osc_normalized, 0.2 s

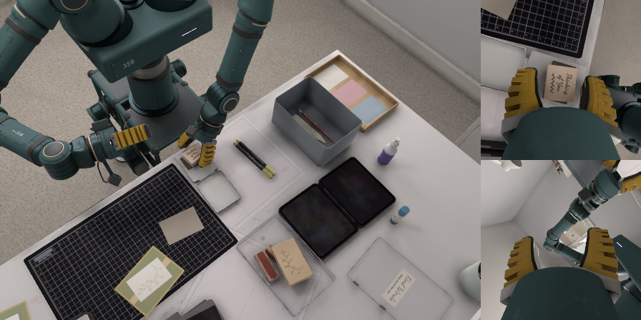R 466 -231 242, 26 97 0, -55 15 -82, 67. L 480 -117 39, 6 -58 -81, -100 -9 -1, 62. Camera 991 -418 1037, -36 34 -87, 64 77 4

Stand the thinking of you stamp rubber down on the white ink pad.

[0.000, 0.000, 0.000, 0.000, 0.000, 0.000, -0.52, -0.004, 0.026, 0.070, 0.000, 0.000, 0.000, -0.40]
